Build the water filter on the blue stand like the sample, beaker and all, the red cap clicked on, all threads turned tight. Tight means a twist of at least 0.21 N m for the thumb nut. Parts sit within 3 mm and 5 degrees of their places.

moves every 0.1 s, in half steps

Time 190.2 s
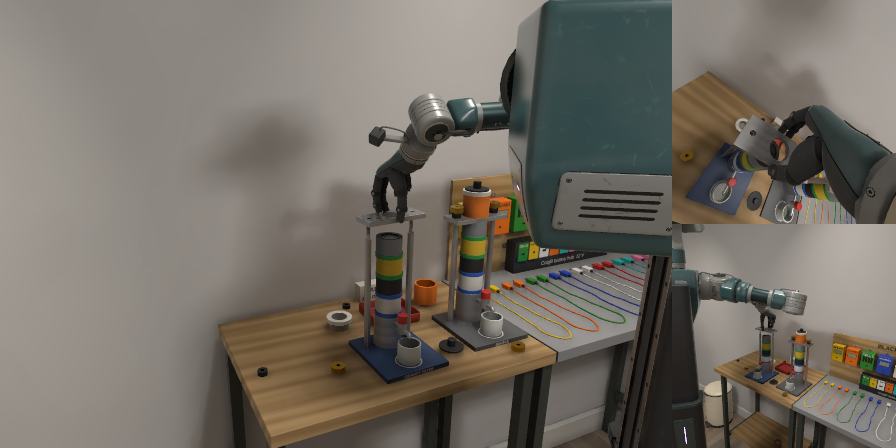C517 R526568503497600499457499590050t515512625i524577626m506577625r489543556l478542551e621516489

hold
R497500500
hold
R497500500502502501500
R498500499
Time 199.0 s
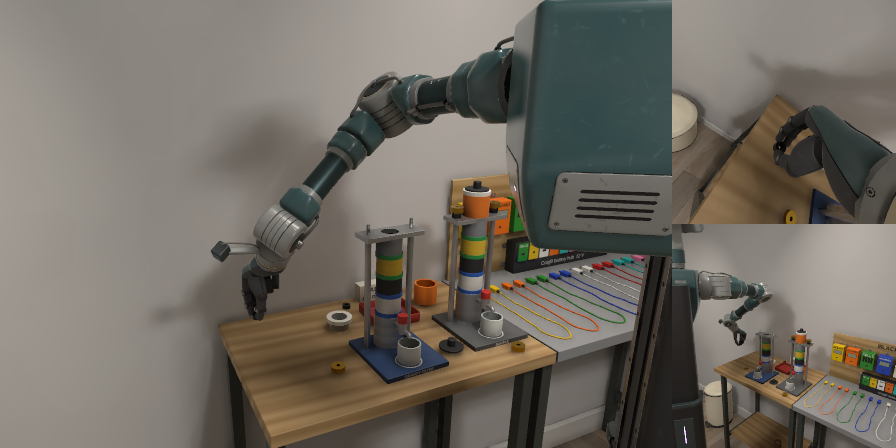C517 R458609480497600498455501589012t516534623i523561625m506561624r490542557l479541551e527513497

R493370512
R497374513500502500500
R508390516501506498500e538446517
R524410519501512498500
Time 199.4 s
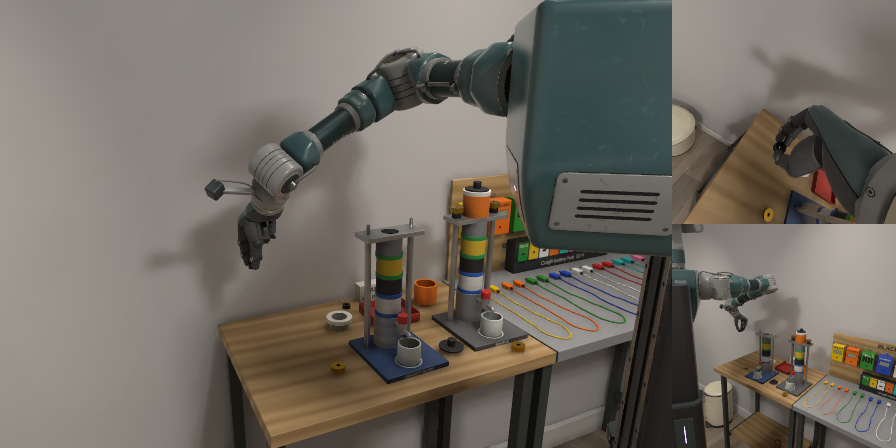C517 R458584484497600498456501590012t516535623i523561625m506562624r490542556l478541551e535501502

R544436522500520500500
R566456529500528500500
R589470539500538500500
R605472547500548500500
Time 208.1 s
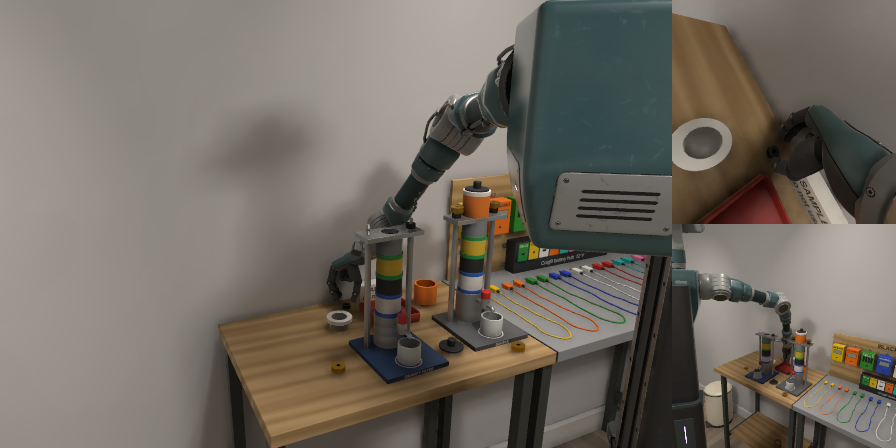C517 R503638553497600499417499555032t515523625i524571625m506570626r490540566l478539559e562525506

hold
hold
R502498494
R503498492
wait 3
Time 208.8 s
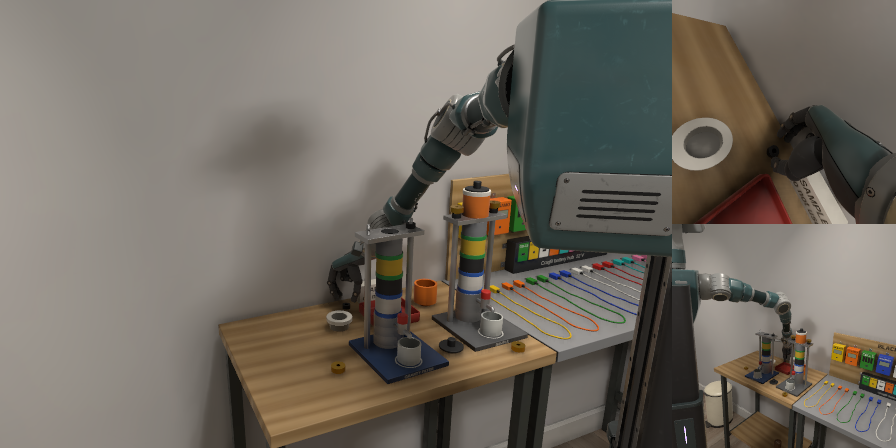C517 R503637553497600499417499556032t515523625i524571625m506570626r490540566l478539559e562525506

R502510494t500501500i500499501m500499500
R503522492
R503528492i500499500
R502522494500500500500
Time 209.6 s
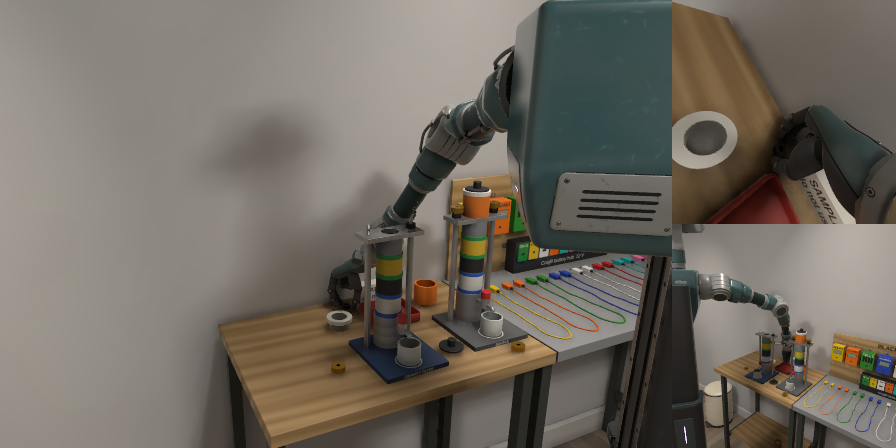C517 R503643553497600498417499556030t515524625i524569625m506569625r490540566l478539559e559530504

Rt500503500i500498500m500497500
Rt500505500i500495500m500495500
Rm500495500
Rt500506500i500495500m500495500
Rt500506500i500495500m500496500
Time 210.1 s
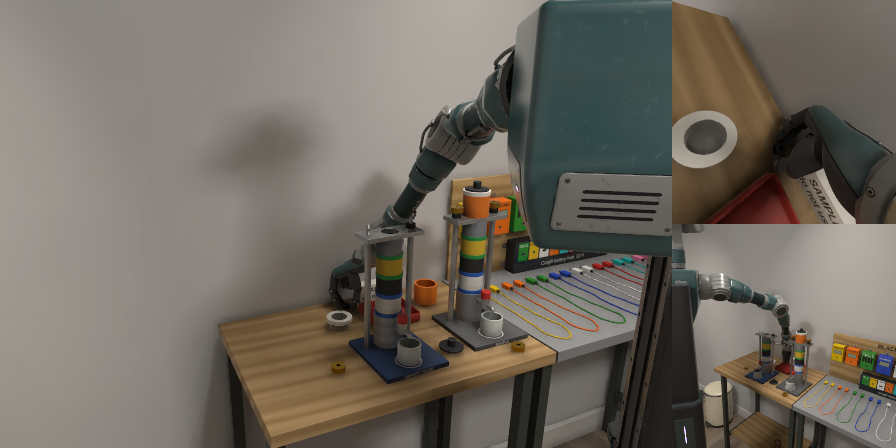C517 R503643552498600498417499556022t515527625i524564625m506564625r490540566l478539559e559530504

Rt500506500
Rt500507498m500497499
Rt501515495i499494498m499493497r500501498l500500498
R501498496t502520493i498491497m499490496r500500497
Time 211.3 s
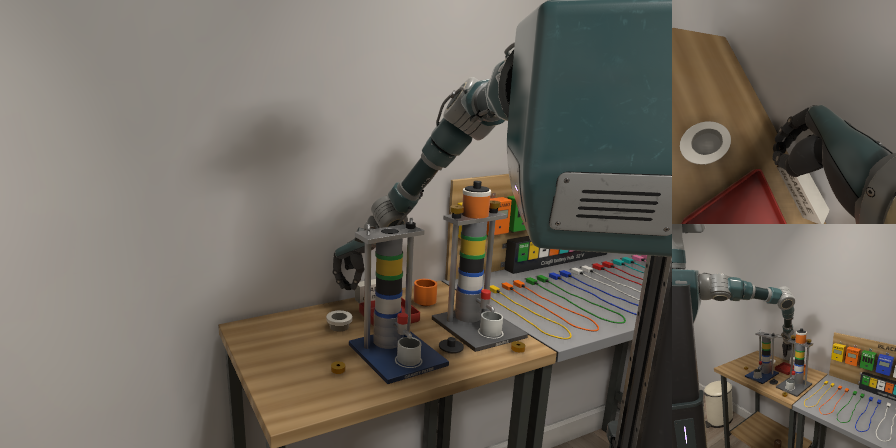C517 R505627551497600499417499555012t516533624i524559625m506559625r491540559l479541553e570516508

R512440484
R508446483t499511497m500494498r499501498l500501498
R502450484
R499442476t499510497r499501499
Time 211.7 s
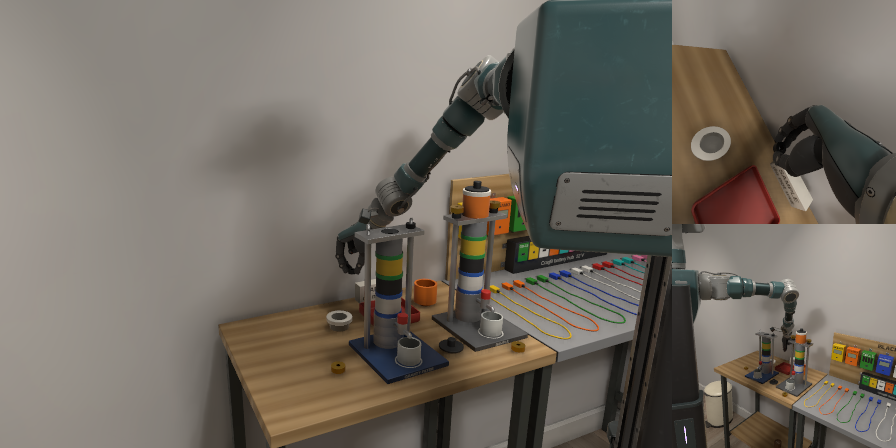C517 R507616549497600499417498555012t515532624i524560625m506560625r490541556l478542551e577507508

R496418463
R492396448t500509498i499496499r500502500
R487384436
R483386425e560492481
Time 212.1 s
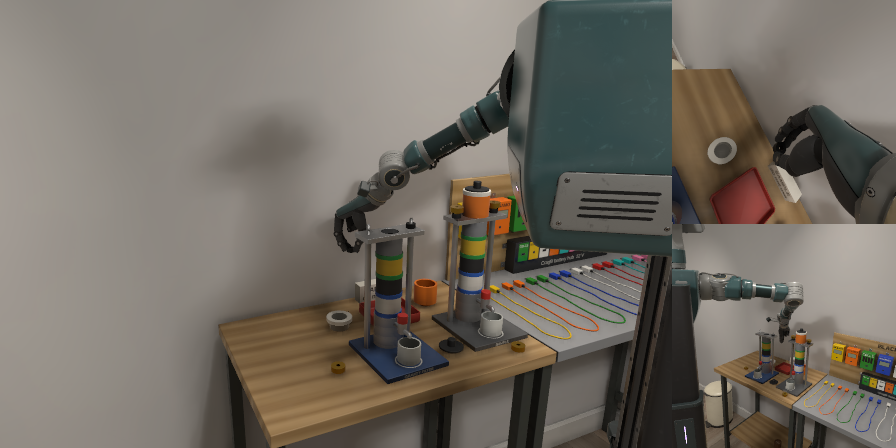C517 R506597541497600499417498555013t515532624i524560625m506559625r490543556l478542551e597510504

R484394414t500508498i499497499m500496498
R490406403t499506498i499498499l500499501
R502414397t499505499m500497499r500499501e541486484
R513422393t499504499r500499502l501499502e540488481
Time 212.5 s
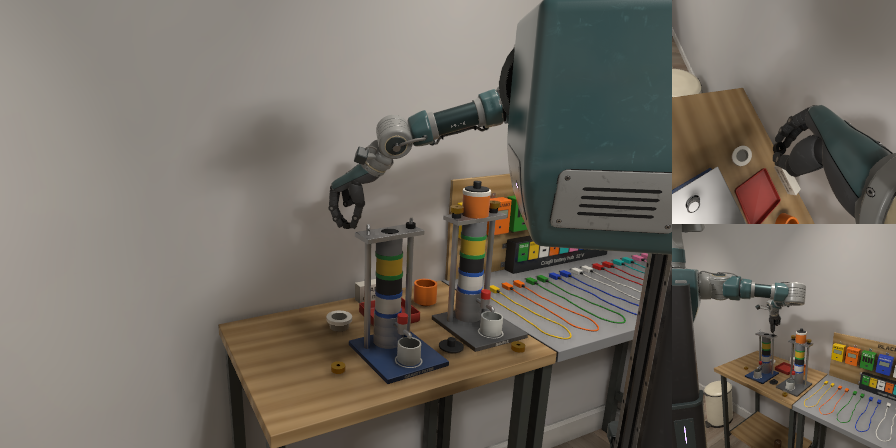C517 R504577523497600500417497555013t515531624i524560625m506560625r490543556l478542551e606508500

R520432394t500507498i499497499m500496498
R520442406t500508498r499500500
R521460422r500500499
R523478442t500510497i500496499m500495498l500500499
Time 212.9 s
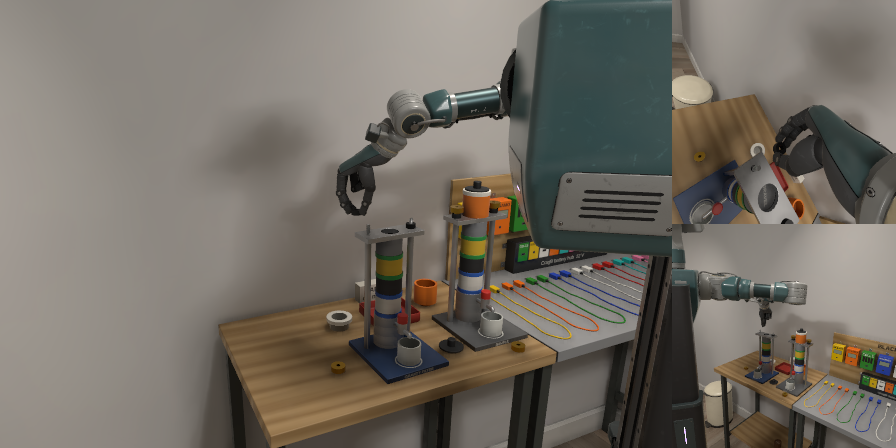C517 R509565504497600500417498555013t515531625i523560625m506560625r490542558l479541552e613507496

R526496457t500511497m500494498r500501498
R528510471t500509497m500495498l500501499
R520520480t500507498i499497499e516506487
R510520490t500506498m500496498
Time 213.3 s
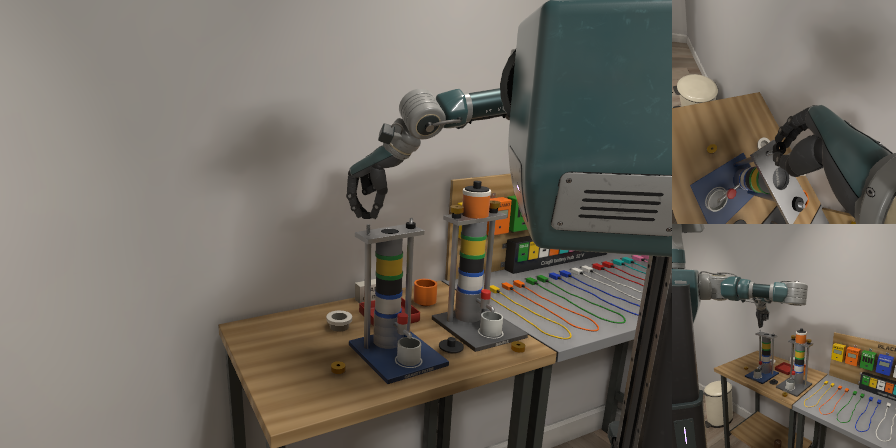C517 R514566498498600500417498555013t515532624i524560625m506560625r490543556l478542551e618507493

R504512495t500507498
Rt500508498m500495498
Rt500510498i499496499
Rt500511497m499494498
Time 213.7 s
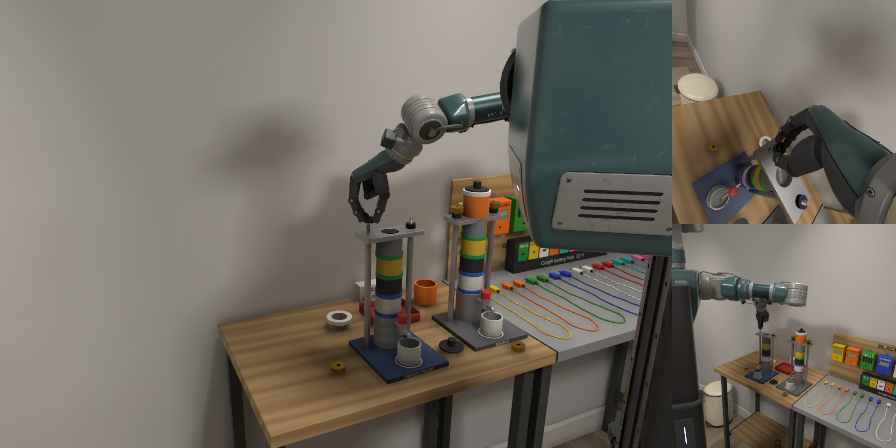C517 R515568497498600499417498555013t515531624i524560625m507560625r490543556l478542551e618507493

hold
Rt500509498
R497500498t500507498m500495498
R496502499t500506499i499497499
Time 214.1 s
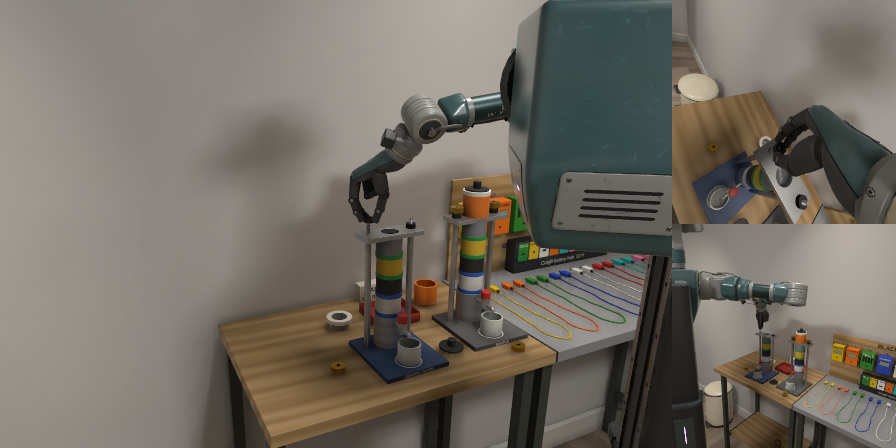C517 R515568497498600499416498555013t515532624i524560625m506559625r490543556l478542551e618507493

Rt500506498m501497498
R498500499t500505499i500498500r500499501l500499501
Rm500497499r500499502
Rt500506498l501499502
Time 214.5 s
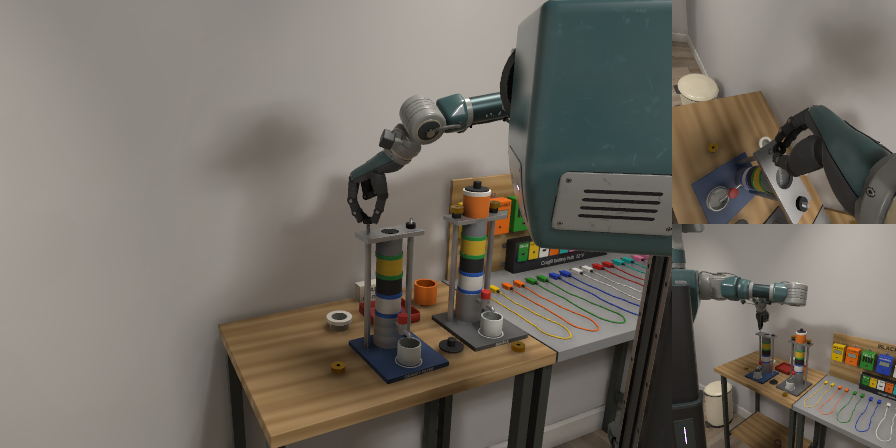C517 R514568498498600499416498555014t515531625i524560625m507560625r490542557l478541552e617507493

Rt500506499i499498499
R501500498499500502500t500504499m500497499r500500501
Rl500500501
R501500498497500500500r500499501
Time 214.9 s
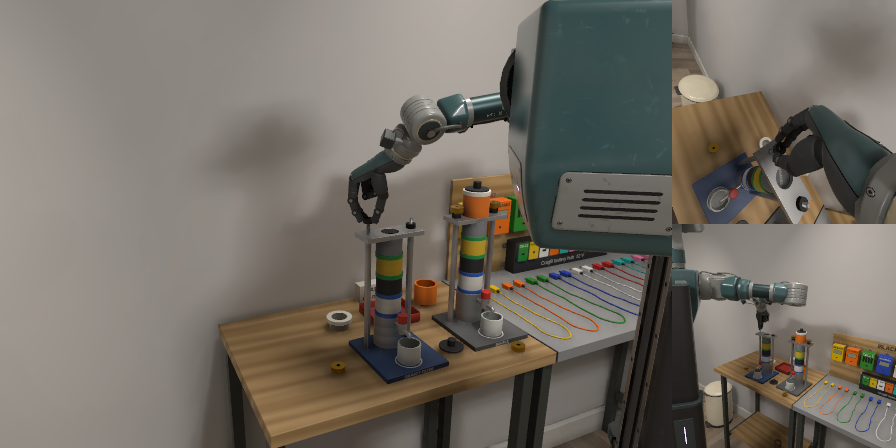C517 R514568498497600499417498555014t515531625i524560625m506560625r490542559l479541553e618507493

R500502497r500499501
R498508499t500505499l501499501
R500516497
R500520497
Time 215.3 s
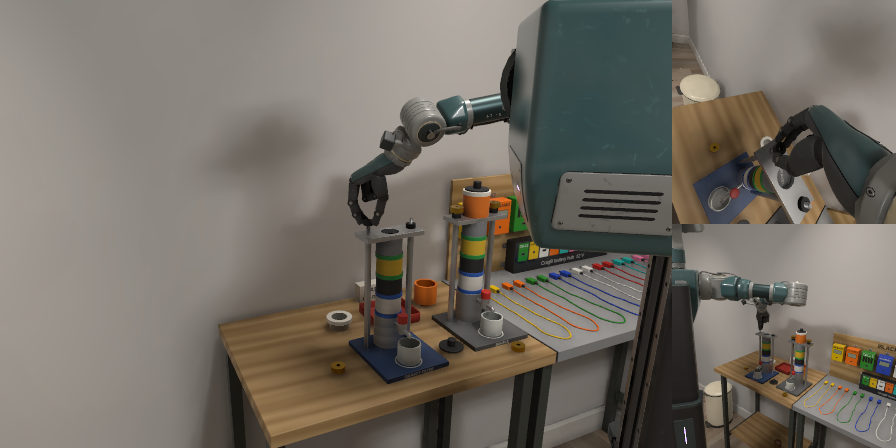C517 R514570498497600498416499555014t515531625i523560625m506560625r490541560l479540554e618507493

R501520496
R500520497
R500518497
R500512497
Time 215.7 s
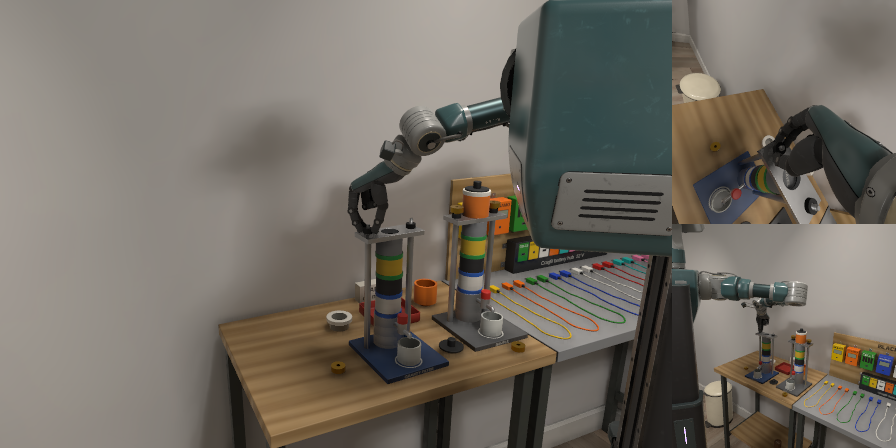C517 R514574498497600498416499555014t515531625i523560625m506560625r490541560l479540554e617507494

R500506497
hold
Rt500506499
Rt500507498l500501500
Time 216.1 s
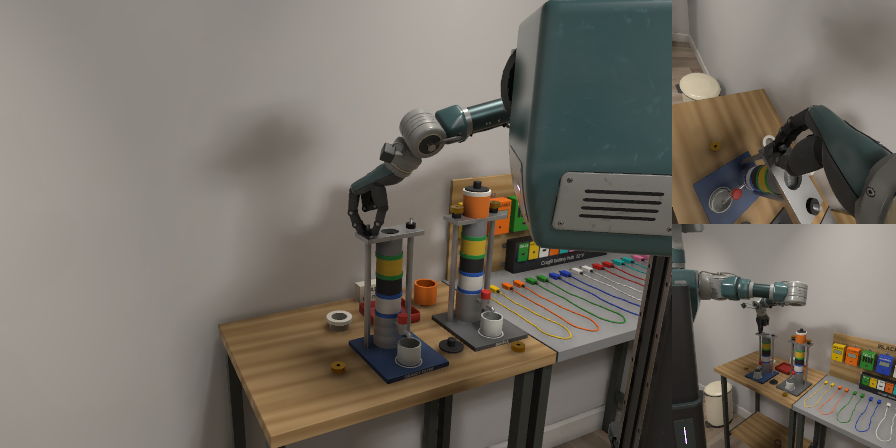C517 R514574498497600498416499555014t515531625i523560625m506559625r490541560l479540554e616507494

Rt500504499m500498499
R500500497t500501500i500499500m500499500l501500500
Rt500499500i500501500m500501500l500499500
Rt500498500i500502500m500502500
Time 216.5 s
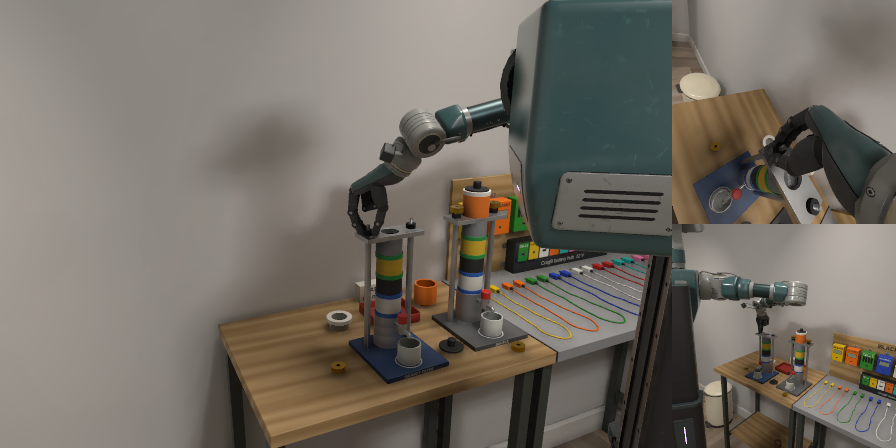C517 R514574498497600498416499555016t515530625i524561625m506560625r490541560l479540554e616507494

Rt500498500i500503500m500503500
Rt500497500i500503500m500503500
Rt500493500i500507500m500508500r500500502l501500501
Rt500489499i500509500m500511500l501499502
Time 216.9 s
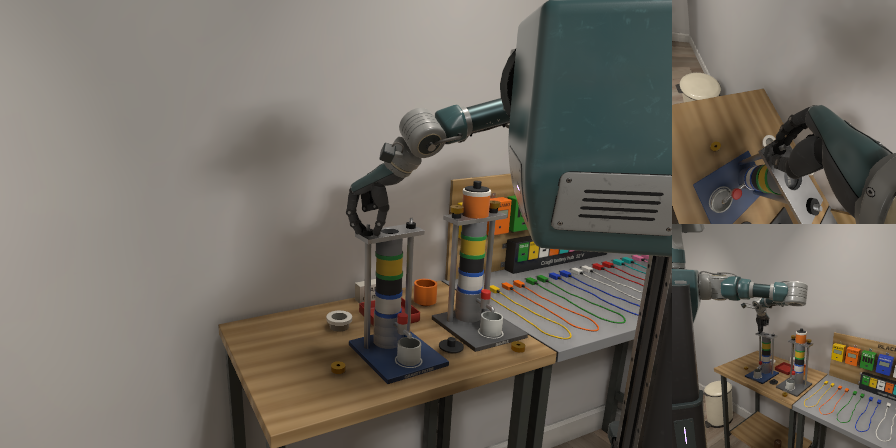C517 R514574498497600498416499555025t515526625i524566625m506566625r490541561l479540555e616507494

Rt501490499m500508500l501499503
Rr500500502
Rt500501500r500500502l500500502
Rr500500502
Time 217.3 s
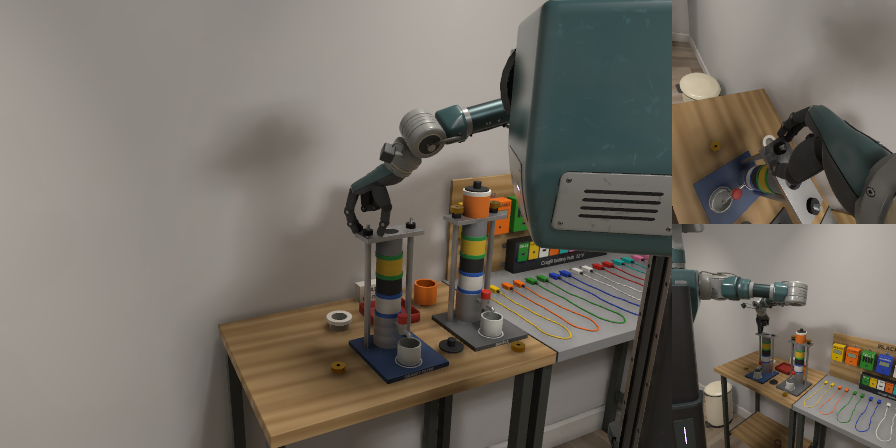C517 R514575498497600498416499555037t515519624i524572625m506572625r490541563l479539558e616507494

Rt500503501m500501501r500500502l500500502
Rr500500502
Rr500499502
Rt500505499i500498500m500498499r500499501
R498496499t501509498i500496499m500496498r500500497l501501498
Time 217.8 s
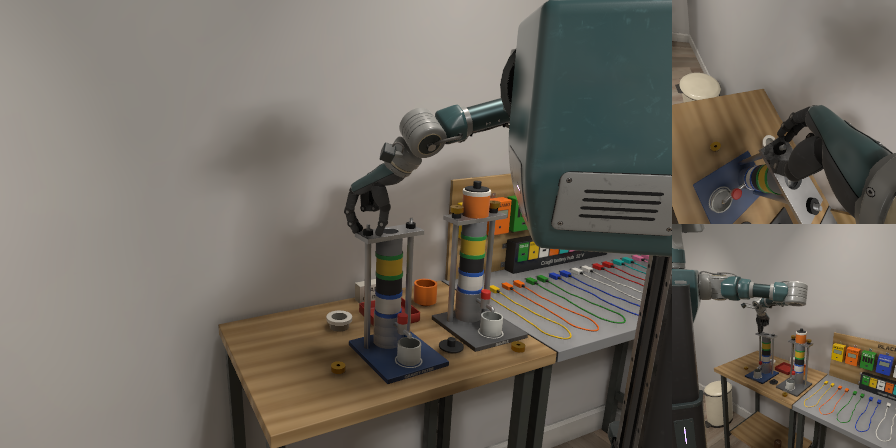C517 R514574498497600498416499555033t515523624i524571625m506571625r490540566l479539559e616507494

R498486499t500499500i500501500m500501500r500500499l501500499
R494476501500502500500t500497501m500502501r500500501l500500501e504504498
R484472498500508500500i500503501e489508507
R468472495502514501500
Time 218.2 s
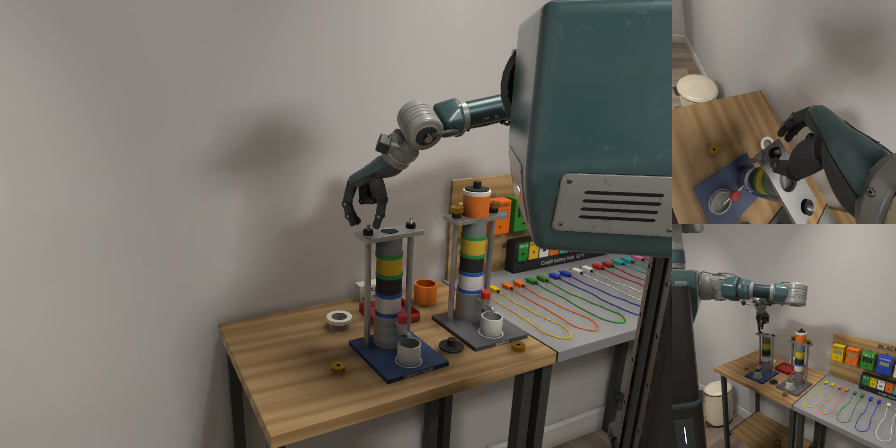C517 R512570498497600498418499558035t515522625i524572625m506572625r490540566l479539560e616508495

R451472492500520500500
R442476490500524500500
R441490484501524498500
R446512478501522498500
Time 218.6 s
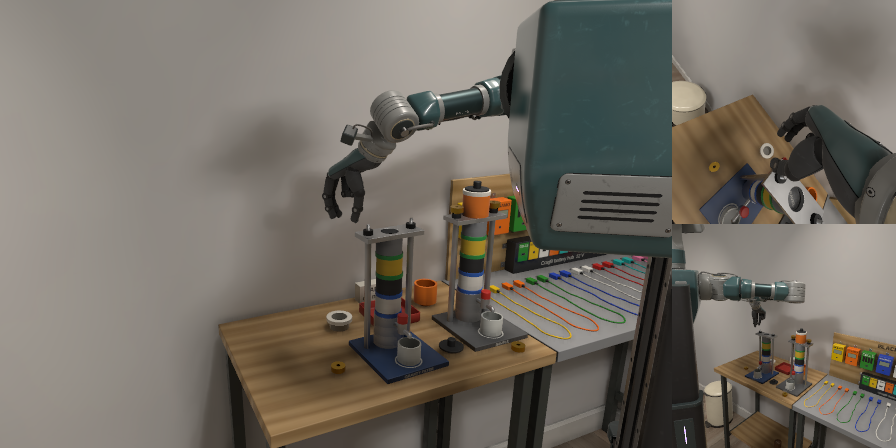C517 R501567496497600498428499570035t515522625i524572626m506572625r490540566l479539560e602507502

R449542470500516500500
R453570463502514501500
R463594456503514500500
R479604453501520498500
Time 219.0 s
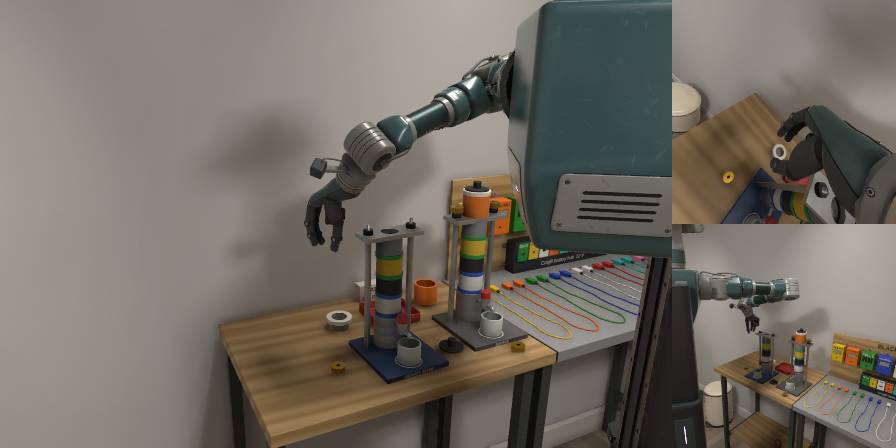C517 R492582488497600498436500577035t515522625i524572626m506572625r490540566l479539560e581506508

R497604455500532500500e390514507
R513598457500544500500e393522500
R525592461502550501500e401530493
R530590468500550500500
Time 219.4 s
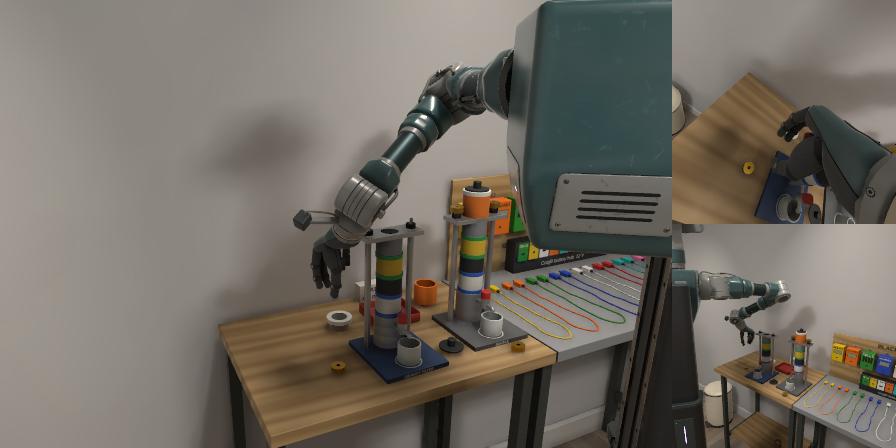C517 R495602480497600498462501592035t515522625i524572626m506572625r490540566l479539560e558511508

R529588477500542500500
R521588483500532500500
R511592493
R503594500500506500500
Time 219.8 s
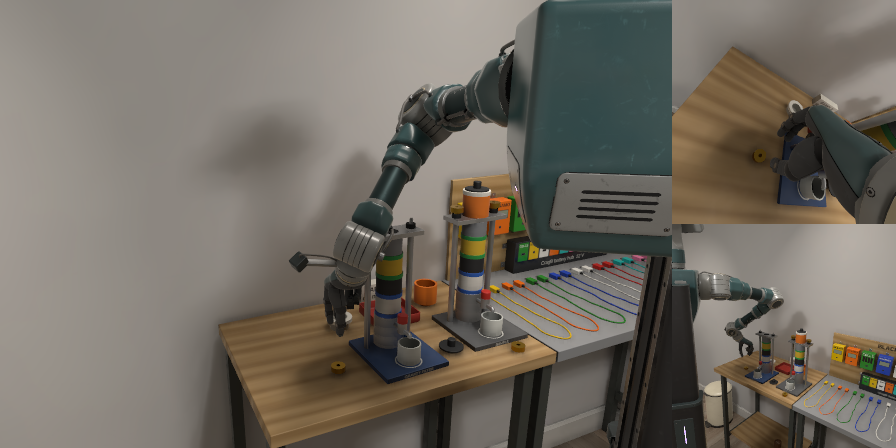C517 R498621478497600498480502598035t515522625i524572626m506572625r490540566l479539560e546521504

R501588506e466542478
R500576503
R500554500
R501534498
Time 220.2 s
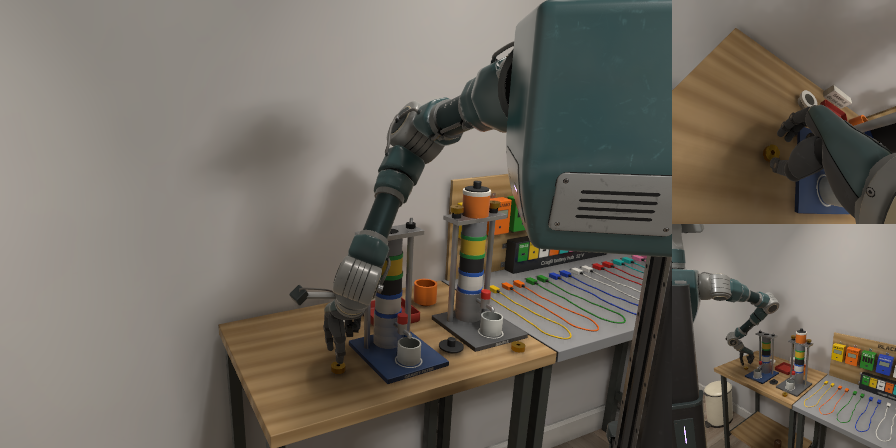C517 R497636479498600497480502598035t515522625i524572626m506572625r490540566l479539560e540529500

R501514498
hold
hold
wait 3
R504498498
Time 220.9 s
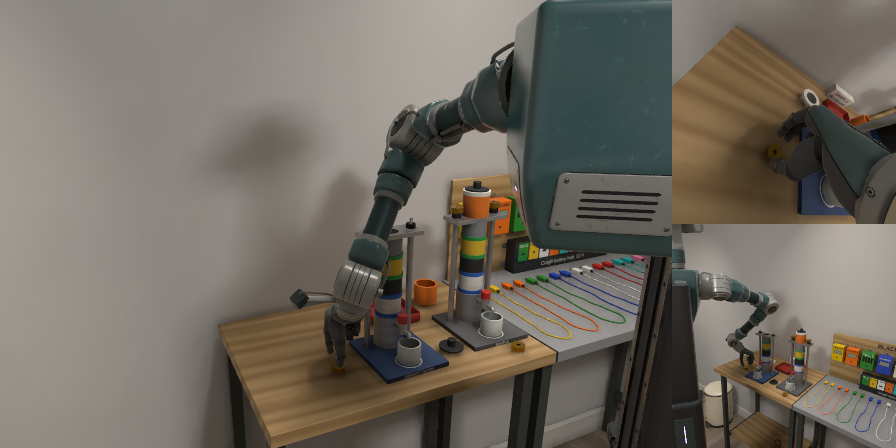C517 R497637479498600497481502598035t515522625i524572626m506572625r490540566l479539560e540530499

hold
hold
hold
R502512497t500497500i500502500m500503500
R502524494501500498500t500494500i500505500m500505500
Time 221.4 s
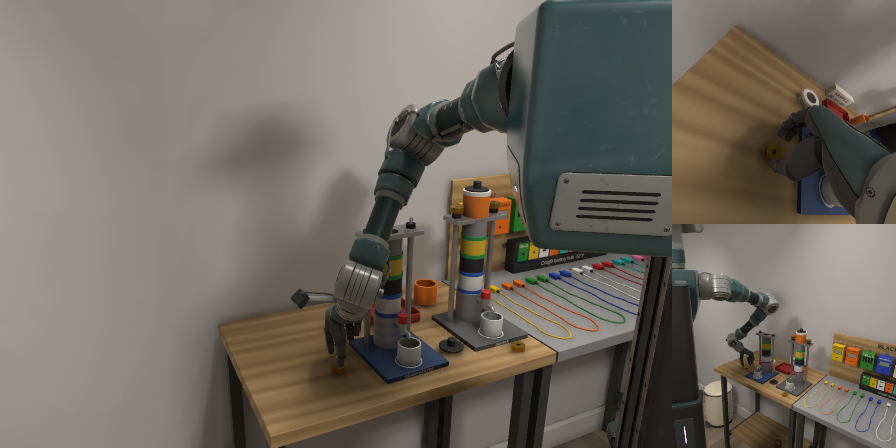C517 R498637479498600497481502598036t515522625i524573626m506572625r490540566l479539560e540530499

R502530494m500505500
R500526497
R501516498
R502506497
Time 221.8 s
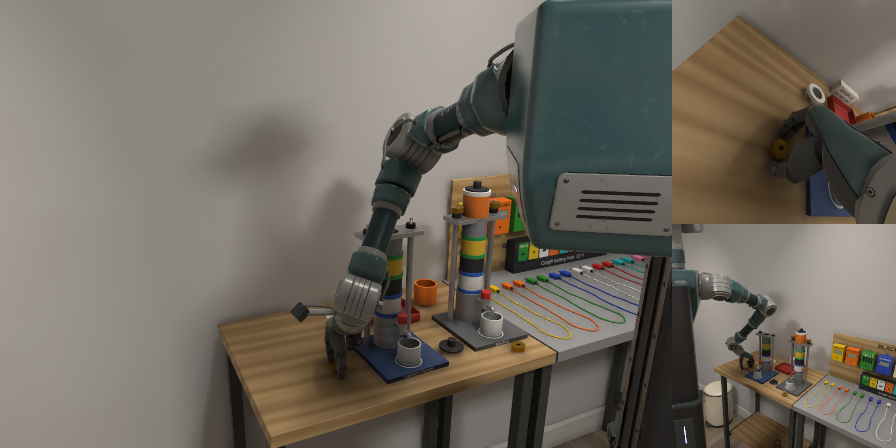C517 R498643479499600498481502598046t515517625i524577626m506577625r490540566l479539560e538533497

hold
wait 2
Rt500507500i500494500m500495500
hold
Rt500507500i500494500m500495500
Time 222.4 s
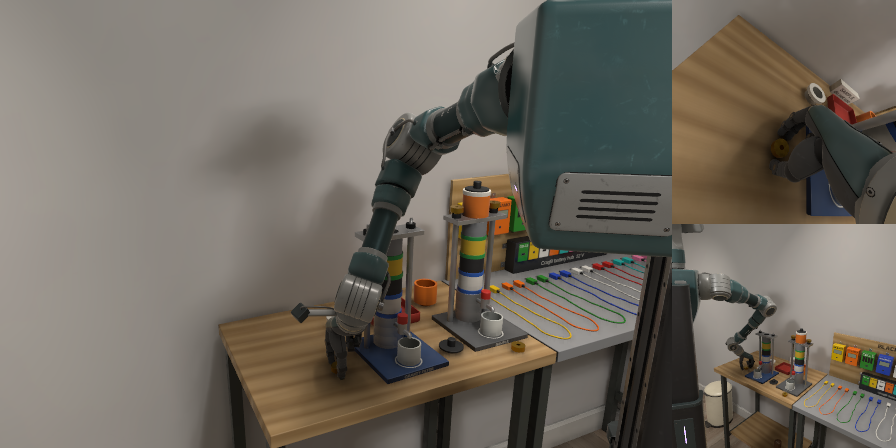C517 R498643479498600498481502598037t515521625i524573626m506574625r490540566l479539560e538534497

Rt500506500i500494500m500495500
Rt500505500i500494500m500495500
Rt500505500i500494500m500495500
Rt500505500i500494500m500495500
